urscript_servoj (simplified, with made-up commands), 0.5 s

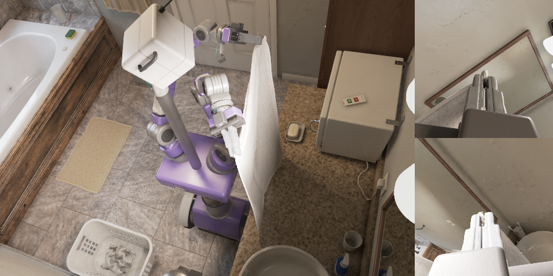R joints 115 -43 -22 71 -17 55 37, -220 -343 1709, -83 -53 -17, -42 79 -44, 4. L joints -23 43 87 60 -26 34 28, 212 -288 1705, -18 -97 13, -68 22 70, 5. Torso joints 329. Camera -624 -575 2567, 42 32 -85, 34 -92 -18
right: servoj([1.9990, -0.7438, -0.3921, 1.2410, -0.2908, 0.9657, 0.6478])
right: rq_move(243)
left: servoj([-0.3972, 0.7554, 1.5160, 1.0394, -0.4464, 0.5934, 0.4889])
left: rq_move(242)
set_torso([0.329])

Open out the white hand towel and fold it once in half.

right: servoj([1.9991, -0.7421, -0.3933, 1.2491, -0.2923, 0.9593, 0.6487])
right: rq_move(255)
left: servoj([-0.3946, 0.7585, 1.5159, 1.0414, -0.4480, 0.5933, 0.4846])
left: rq_move(255)
